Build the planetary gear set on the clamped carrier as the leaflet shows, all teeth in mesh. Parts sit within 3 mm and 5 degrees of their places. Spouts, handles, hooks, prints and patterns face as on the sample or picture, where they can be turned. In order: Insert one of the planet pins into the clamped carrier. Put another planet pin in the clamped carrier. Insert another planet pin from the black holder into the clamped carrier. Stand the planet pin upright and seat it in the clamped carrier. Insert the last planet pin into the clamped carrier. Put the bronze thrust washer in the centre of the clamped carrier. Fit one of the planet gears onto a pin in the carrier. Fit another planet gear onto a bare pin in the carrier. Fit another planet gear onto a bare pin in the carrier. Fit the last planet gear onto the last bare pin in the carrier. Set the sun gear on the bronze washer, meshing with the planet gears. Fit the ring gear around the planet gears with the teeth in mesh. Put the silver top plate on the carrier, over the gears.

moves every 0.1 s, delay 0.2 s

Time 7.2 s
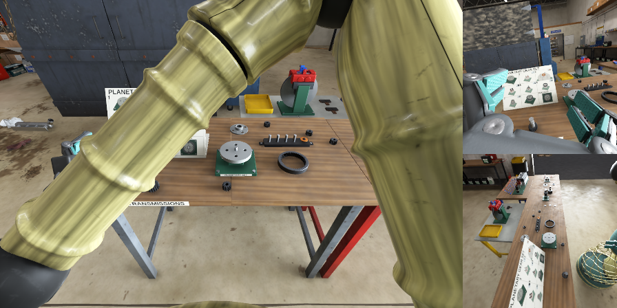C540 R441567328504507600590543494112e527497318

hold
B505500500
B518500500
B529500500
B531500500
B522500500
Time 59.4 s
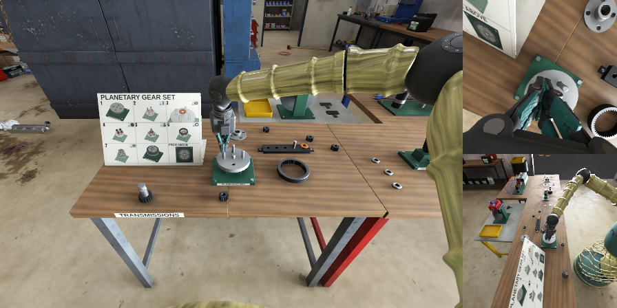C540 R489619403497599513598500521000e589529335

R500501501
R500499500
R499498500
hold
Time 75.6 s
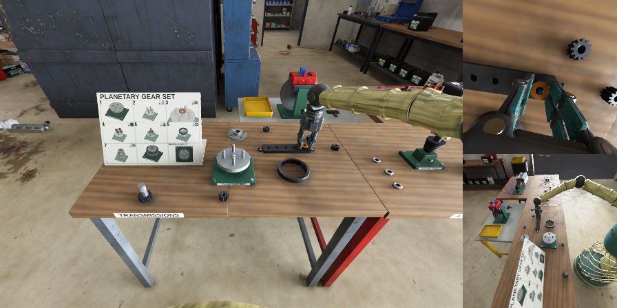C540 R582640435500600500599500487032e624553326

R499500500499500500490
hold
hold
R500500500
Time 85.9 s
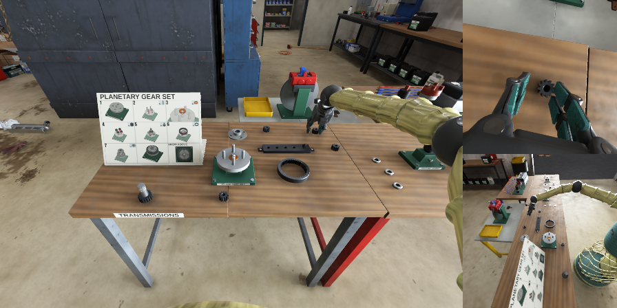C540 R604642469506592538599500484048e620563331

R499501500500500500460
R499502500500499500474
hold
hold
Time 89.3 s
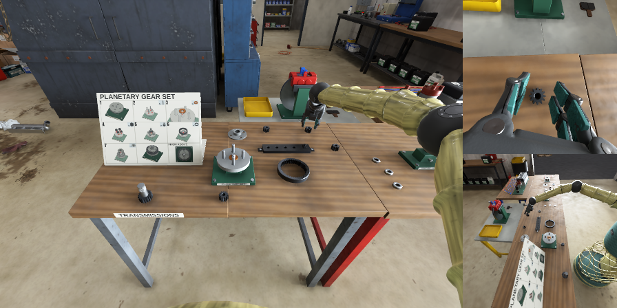C540 R599639476518587546593500463049e612560335

hold
hold
R499499500500500500460
R499499500500500500460
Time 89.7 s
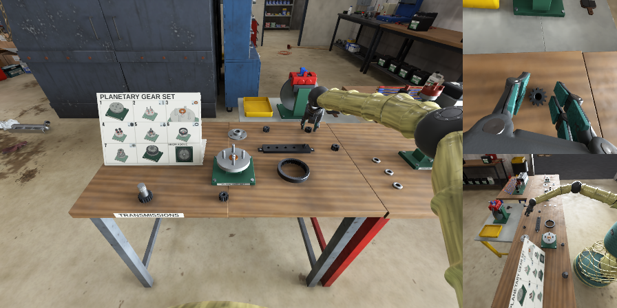C540 R599641476518587546593500463049e612561335

R499500500500500500460
R500500500500500500468
hold
hold
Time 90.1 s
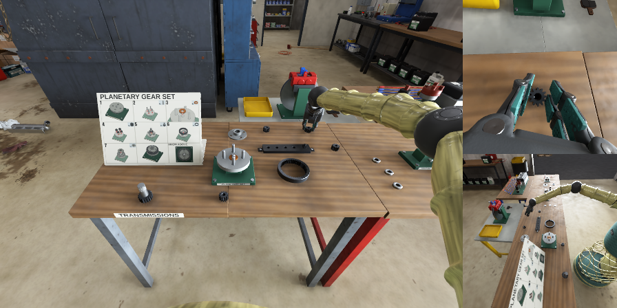C540 R599641476518587546593500463032e612561335

R499494499
R496487497
R487479489
R476474480499498500500
R467475472499496500500
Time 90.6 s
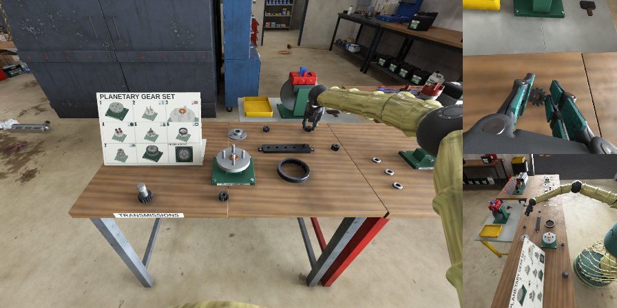C540 R598638475518587546593500463032e613556333

R462480468499495500500
R460484467498493500500
R459485467498491501500
R458486466499491501500
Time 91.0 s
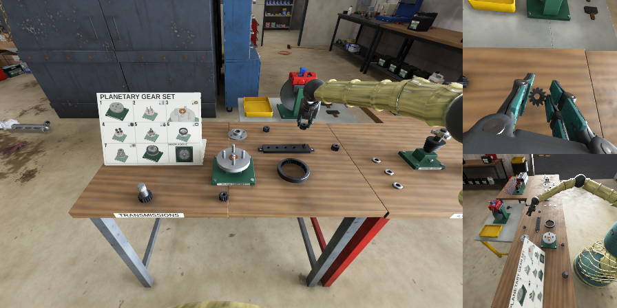C540 R584628462515587547595500469032e618543327

R459487465499491501500
R458487465498491500500
R458488466498491500500
R458488466499490500500
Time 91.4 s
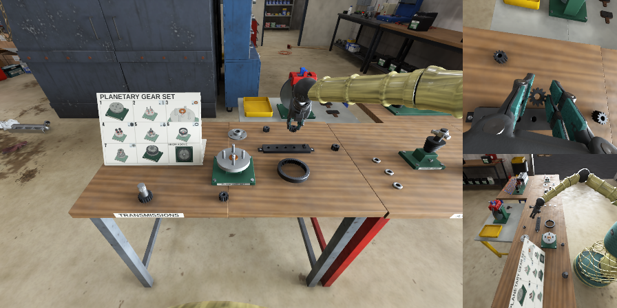C540 R566622448508588547598500482032e621534322

R458487466500490501500
R459488465499491501500
R459488466499491500500
R458488466500490500500
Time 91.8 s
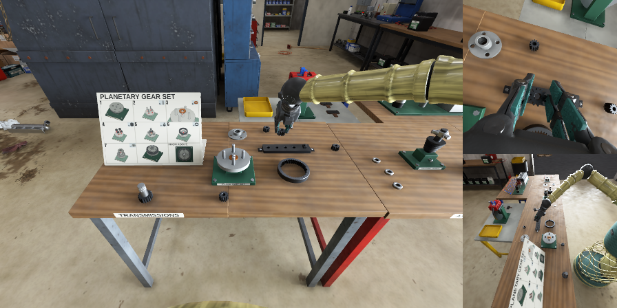C540 R548617433502588548600500496032e621527318

R458487466500490501500
R458488466500491501500
R458488466500491500500e493490499
R458489466500491500500
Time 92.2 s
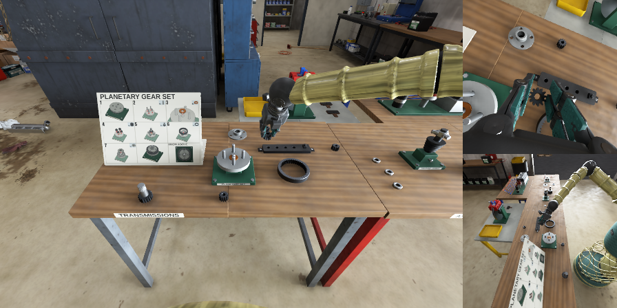C540 R530612418495588548599500510032e619521316

R458490466500492500500
R458492466500493500500
R460496467500495500500
R467503473500497501500
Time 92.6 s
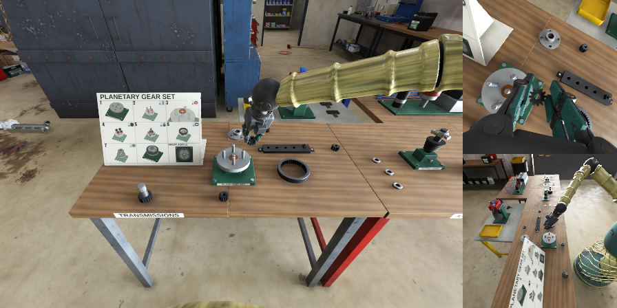C540 R512608403489587547597500523032e613515316

R477508481
R487510489
R495509496500500500500
R499506499
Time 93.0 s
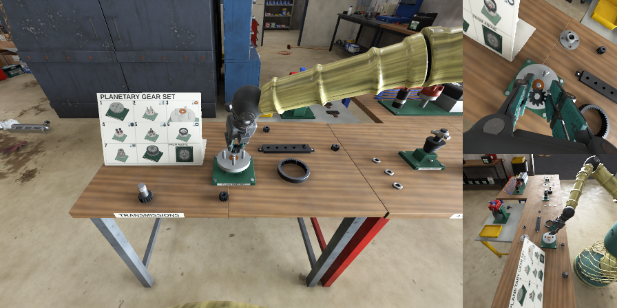C540 R499609392487587547596500526032e608513318

R500503500
R500501500
hold
hold
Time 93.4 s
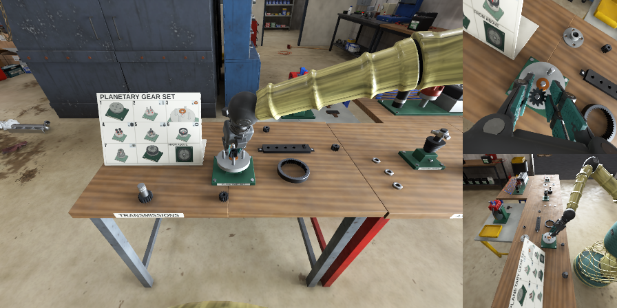C540 R498612392487587547596500526032e607514319

R501502499
R502504499
R501506500
R500509500
R499512499
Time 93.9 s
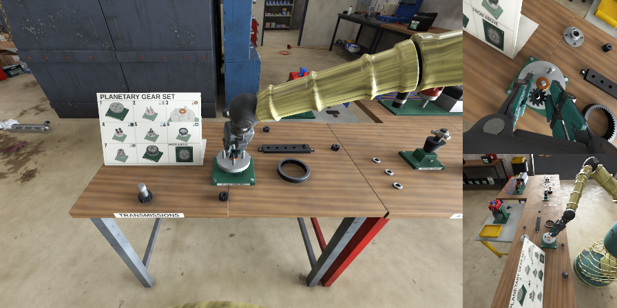C540 R499613391487587547596500526032e607515319

R499514499
R500514500
R500513500
R500510500
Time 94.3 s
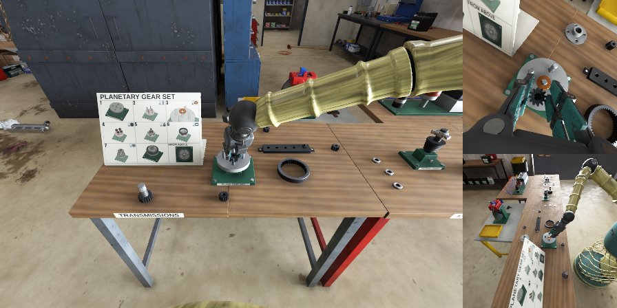C540 R499619391487587547596500526032e606517321

R500507500500500500510
R500503499500500500506
hold
hold
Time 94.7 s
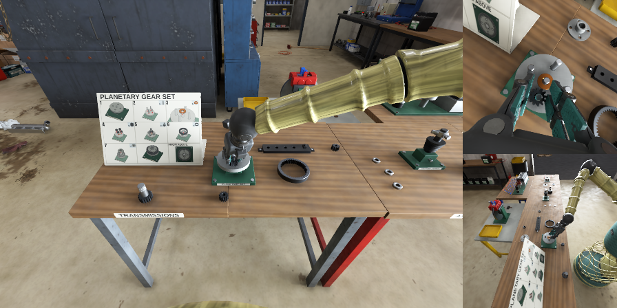C540 R499623391487587547596500526036e606519323

hold
hold
R499494500
R499487500
R500478499
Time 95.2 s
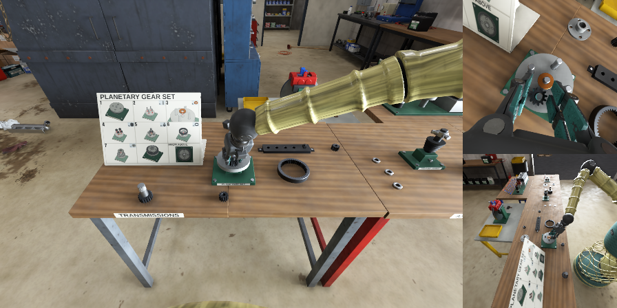C540 R499623391487587547596500526039e606519322

R499473497500500500510
R495481487498501499500
R490496476496501499500
R486511469494501498500
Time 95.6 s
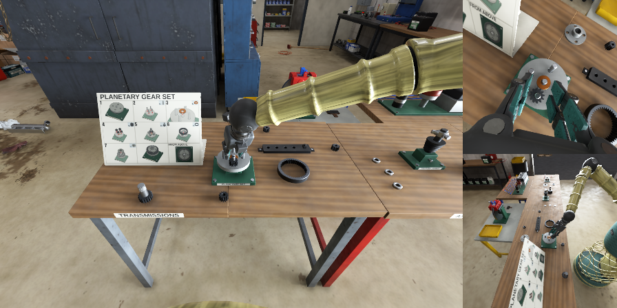C540 R498613390487587547597500526042e606513319

R485522464493502498500
R486530464492502498500e485508513
R487533467492502498500
R491531478494502499500
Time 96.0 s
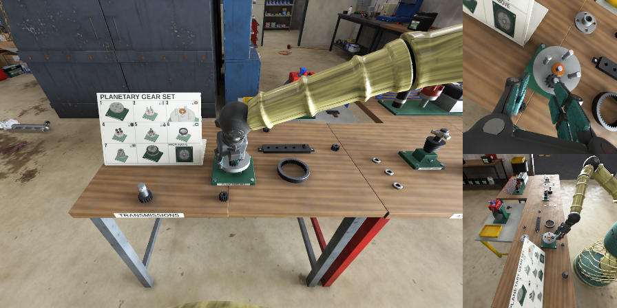C540 R493619376490592539597500524049e601514322

R495526487496501499500
R498518494
R499512497
R499507499
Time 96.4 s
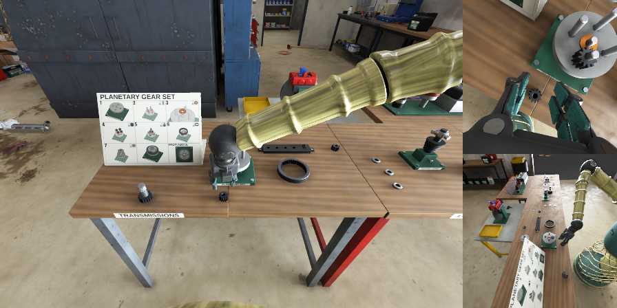C540 R489632367493594532598500521049e596518327

R500503500
R500501501
hold
R500500500
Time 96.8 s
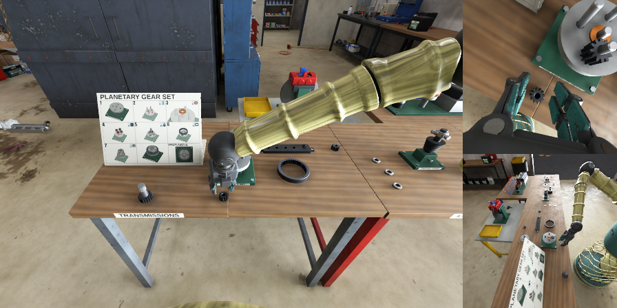C540 R489635367493595532598500522049e595519328

hold
R500501500
R500505499
R501511499
R501515499
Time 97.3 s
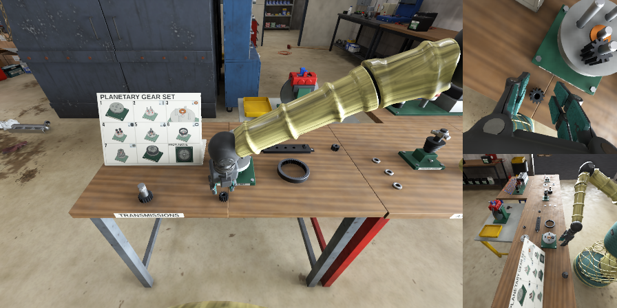C540 R489636367493595532598500522049e595520328

R500515499
R499511499
R499506500
R500502500
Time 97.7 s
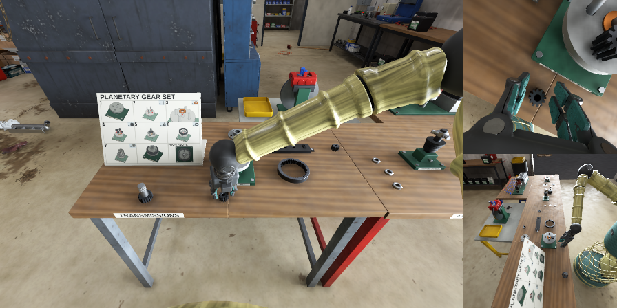C540 R489642366493595532598500522049e594523330

hold
R500500500500500500460
R500500500500500500460
R500500500500500500460
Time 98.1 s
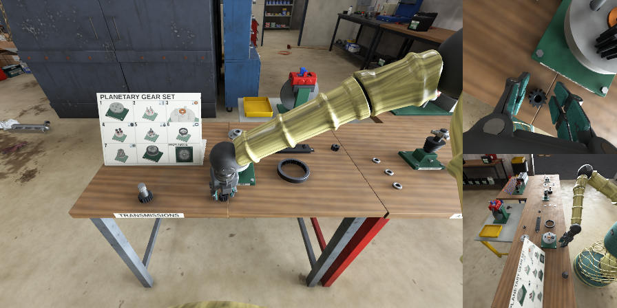C540 R489643367493595532598500522042e594523330

R500500500500500500490
R500500500500500500490
R500500500500500500490
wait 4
R500495500
R500487500
R502475502500499500500
